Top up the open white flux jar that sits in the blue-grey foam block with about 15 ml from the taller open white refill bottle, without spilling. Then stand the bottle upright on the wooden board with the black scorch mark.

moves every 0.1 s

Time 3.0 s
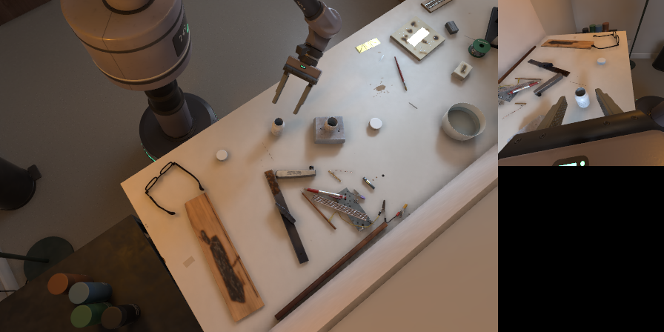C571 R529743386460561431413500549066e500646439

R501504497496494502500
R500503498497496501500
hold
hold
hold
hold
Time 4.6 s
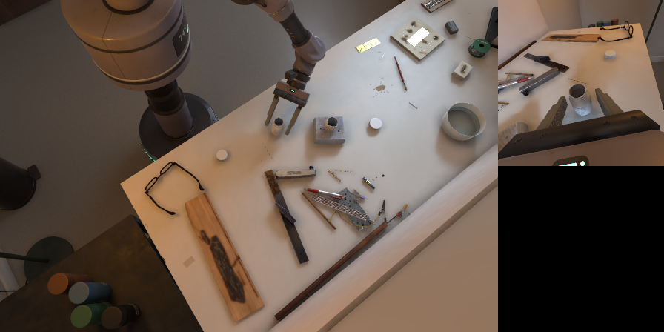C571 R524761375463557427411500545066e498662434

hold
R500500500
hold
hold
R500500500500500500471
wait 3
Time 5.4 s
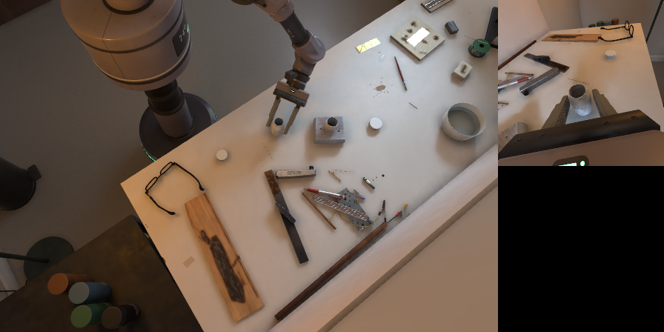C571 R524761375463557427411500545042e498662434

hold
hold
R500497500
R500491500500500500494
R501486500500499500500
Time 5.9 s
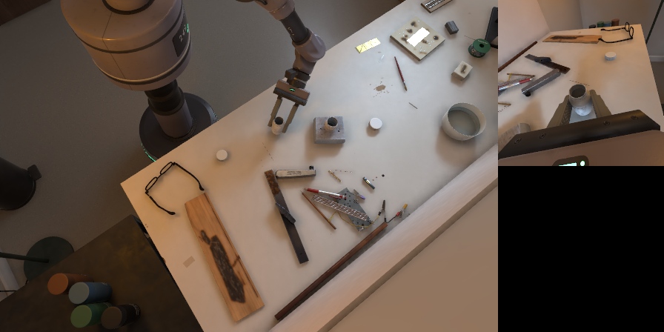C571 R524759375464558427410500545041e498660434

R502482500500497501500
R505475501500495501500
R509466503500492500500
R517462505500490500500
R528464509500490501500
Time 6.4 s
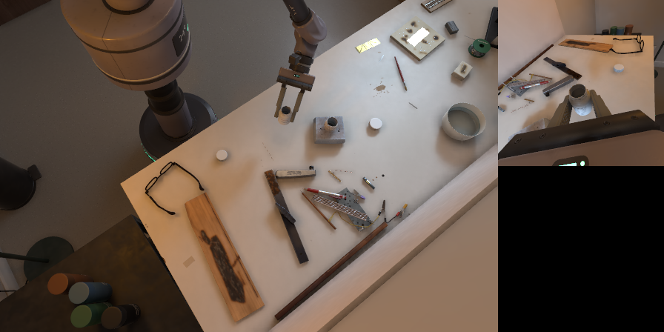C571 R530742377475558422405500531041e499641436

R540473512501489499500
R547484515503488496500
R550494517507488495500
R552501518510488493500
R553507519511487492500
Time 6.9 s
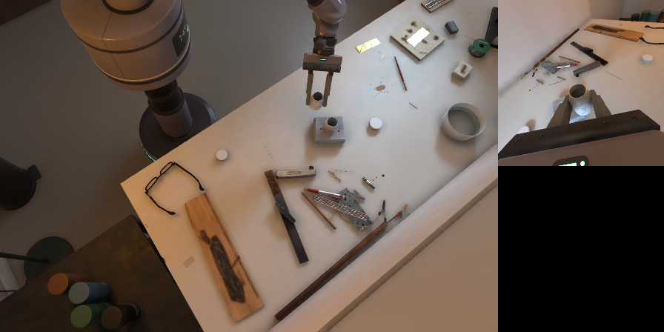C571 R557737386496567426401506511041e499638441

R552510519511487492500
R546511517511489493500
R536511513509490494500
R526510509507493496500
R516509506505495497500
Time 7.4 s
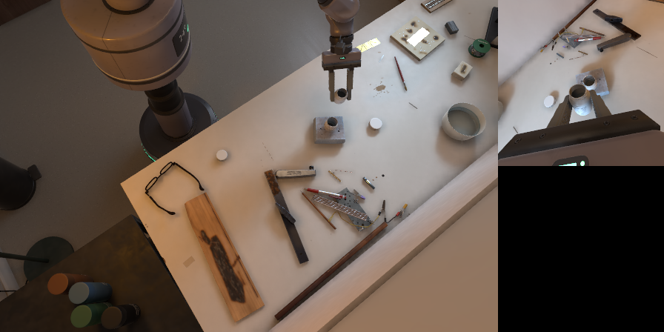C571 R576742393513578438401514496041e500646441

R510508503503497498500
R505506502502498499500
R502504501
hold
hold
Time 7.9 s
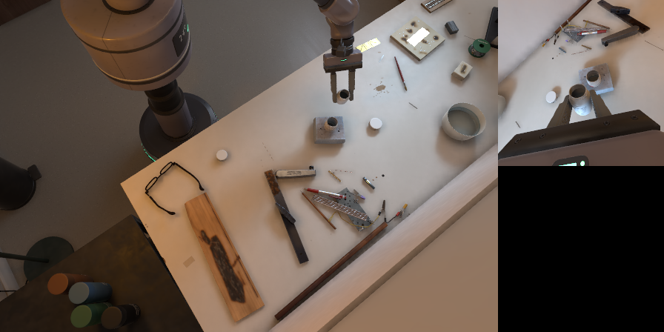C571 R578744394516579441401515493041e500648441

hold
hold
hold
R500501499503500499500
R500503499507500497500
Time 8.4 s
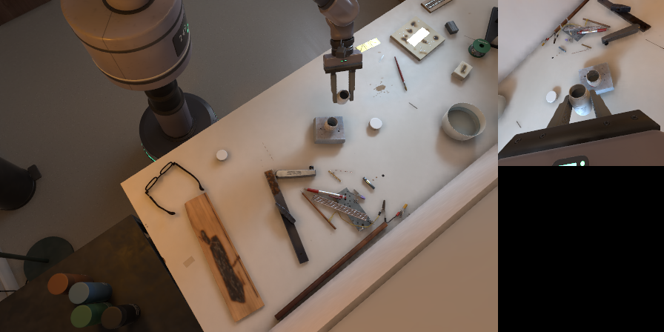C571 R578745394517580443402517494041e500647440

R498504498510500496500
R497505496513500495500
R497505496514500495500
R498504496514500495500
R498503496512500496500
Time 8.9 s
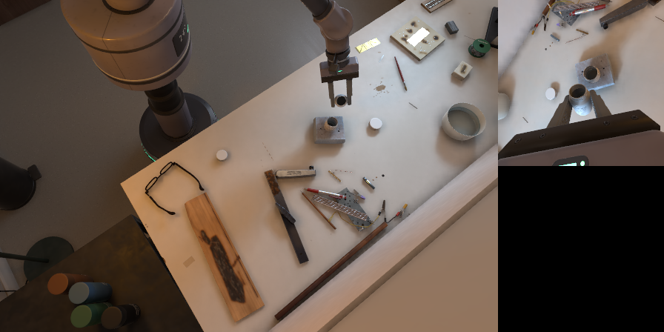C571 R577747392525589462404527499041e498639432

R497503496511499496500
R497503497510499496500
R498502497509500497500
R499502497508500497500
R499502497507500497500
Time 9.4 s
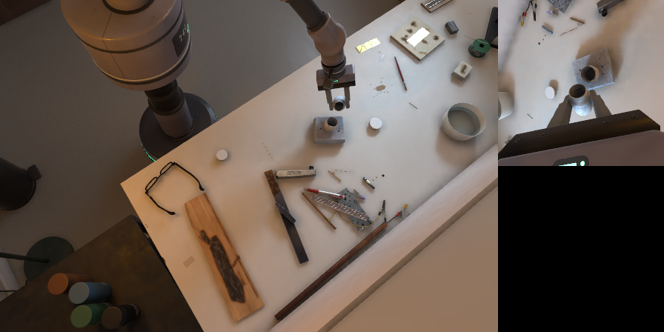C571 R576749390531592477406533504041e496636424

R498502497507500497500
R498502497507500497500
R499501498507500498500
R500501498506500498500
R500502499506500498500
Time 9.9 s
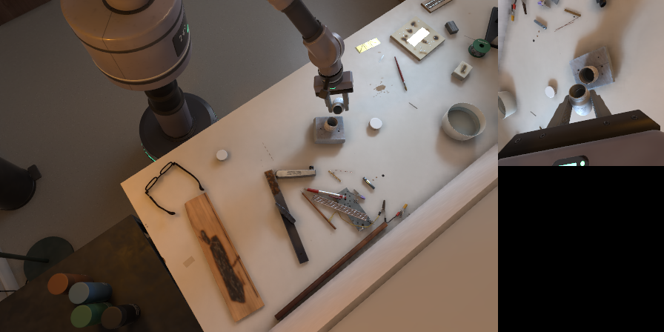C571 R576750389535593488407536508041e494636419

R499502499506500497500
R499501498507500497500
R499501498507499497500
R499502499507500497500
R499502500508500497500
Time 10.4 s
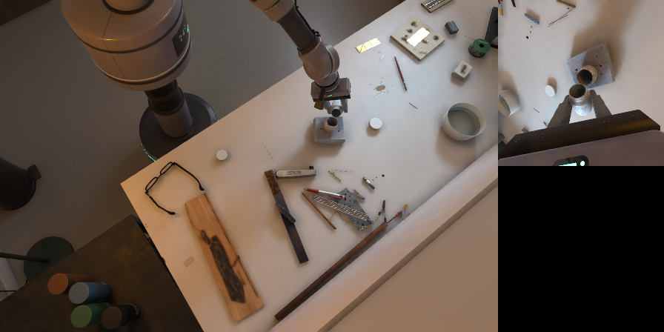C571 R575751388540592500409540513041e492637414

R500501499508500497500
R501501499509500496500
R501500500509500496500
R500499500508500497500
R500499501507500497500
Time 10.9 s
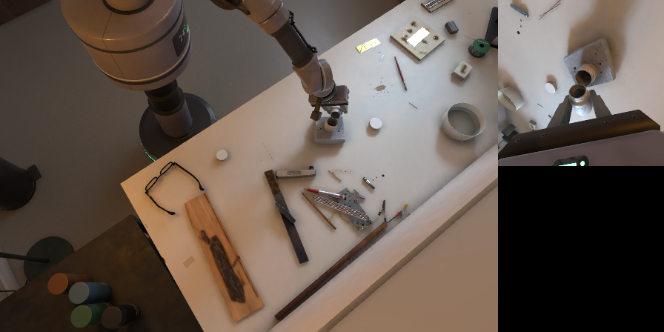C571 R575751388545588514412542519041e490640409

R500499501506500497500
R500499500505499498500
R500499500504499498500
R500500500504500498500
R500500500504500499500
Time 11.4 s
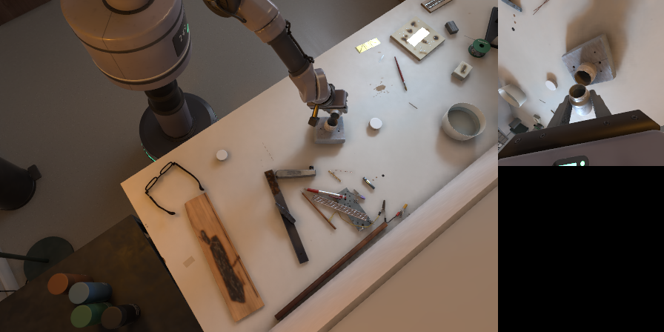C571 R575750388548585521413544523041e488643406

R500499500504500499500
R500499500503500498500
R500499500503500498500
R500499500504500499500
R500500500504500499500
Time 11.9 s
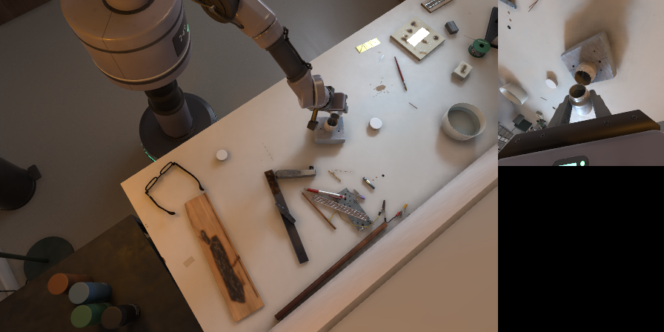C571 R575750389550582527414544525041e487645404

R500500500504500498500
R500499500504500498500
R500499500504500498500
R500500500503500499500
R500500500503500499500
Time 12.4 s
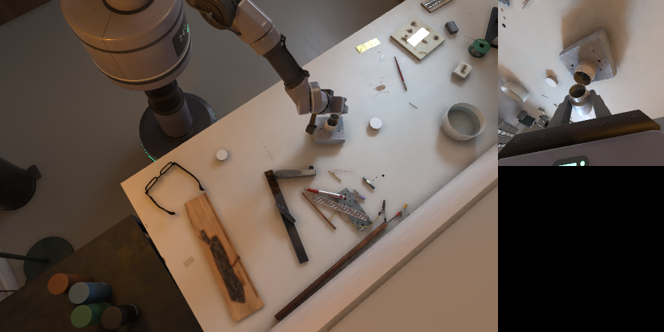C571 R575750389553579532415545528041e486648402

R500499500504500498500
R500499500504500498500
hold
R500500500
hold
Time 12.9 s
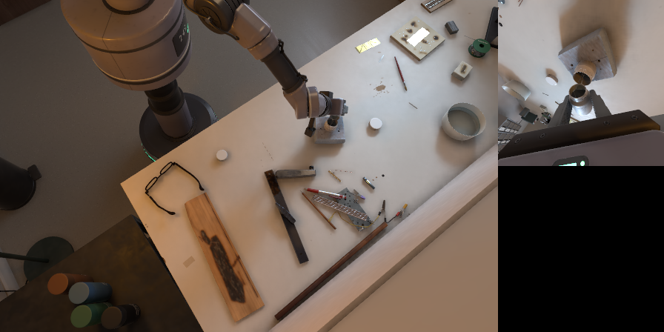C571 R575749389554576536416545530041e485650400

hold
hold
hold
hold
hold
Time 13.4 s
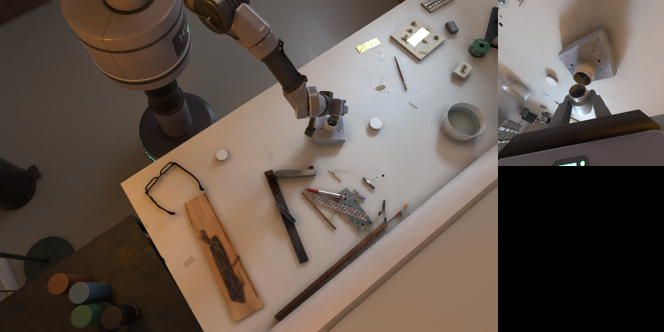C571 R575749388554576535416545530041e485650400

hold
hold
hold
hold
hold
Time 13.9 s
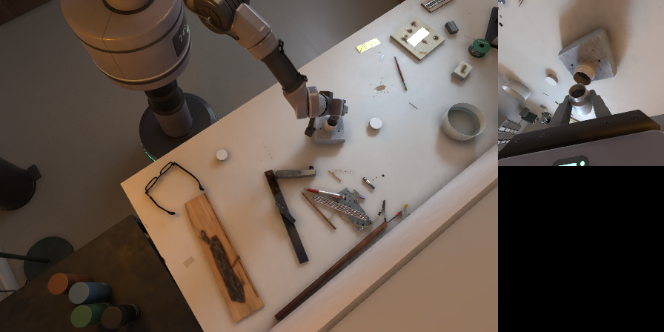C571 R575749388554576535416545530041e485650400

hold
hold
hold
hold
hold
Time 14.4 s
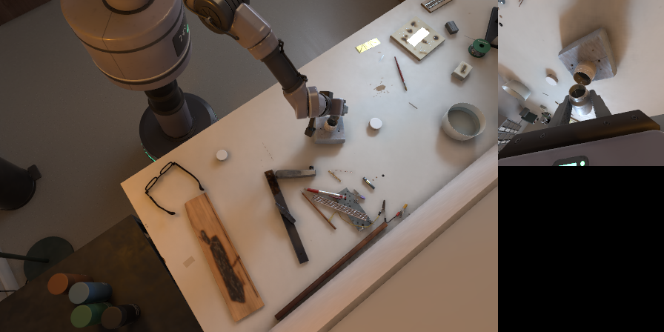C571 R575749389554576535416545530041e485650400

hold
hold
hold
hold
hold
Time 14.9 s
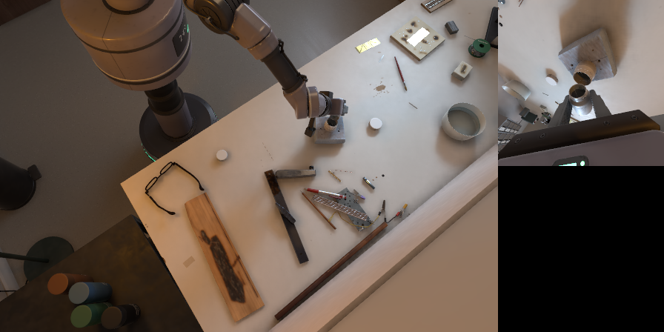C571 R575749389554576535416545530041e485650400

R500498500495500502500
R500497500490500504500
R499497500487500506500
R499496500485500507500
R500495500484500507500
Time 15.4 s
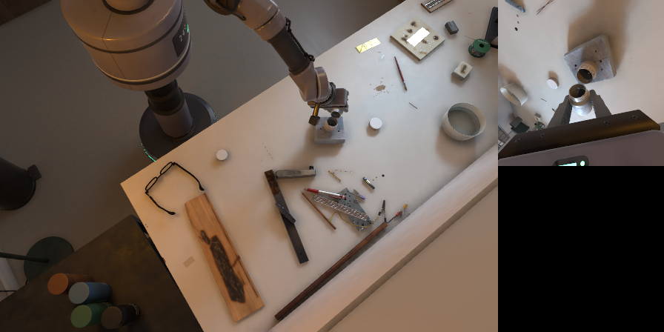C571 R575748388547586519412544521041e488641405

R500495499485500506500
R499496499488500505500
R499497499490501505500
R499498499490501504500
R498496497490500504500
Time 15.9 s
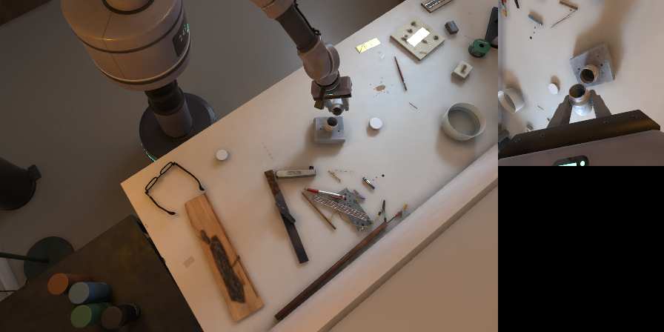C571 R575746388540592500409540512041e491634413

R491494489491501504500
R482492480491503504500
R477492476492504504500
R475493476492504504500
R477495477493504504500
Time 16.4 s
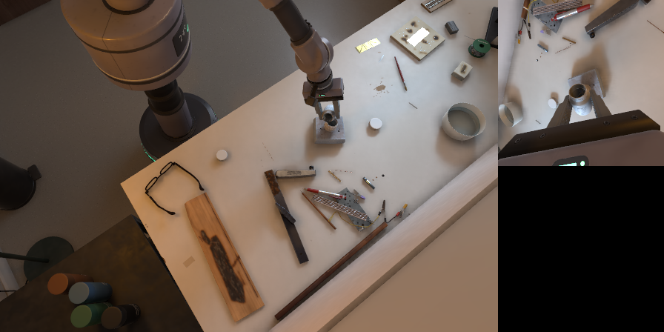C571 R565742377534593484407536511041e489625413

R479496478494504504500
R480497479494503503500
R481498480494503503500
R482498482494503503500
R482498482495503503500
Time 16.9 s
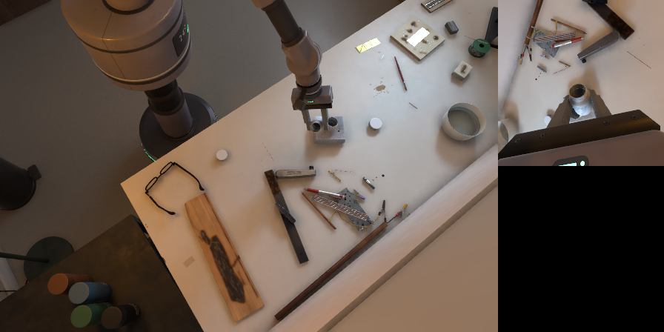C571 R554741366528592473406533513041e487620411

R482498481495503503500
R482499481495503504500
R482498481494503504500
R481498481494503503500
R480498480494503503500
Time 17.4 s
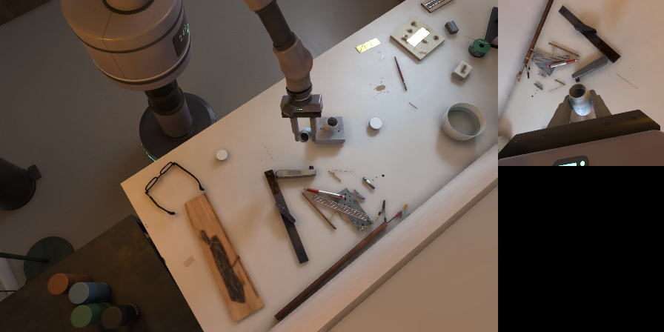C571 R544740356522590463405529515041e484618408

R479499479494504504500
R478499477494504505500
R476499475493504505500
R472499473492504505500
R469499471492505505500
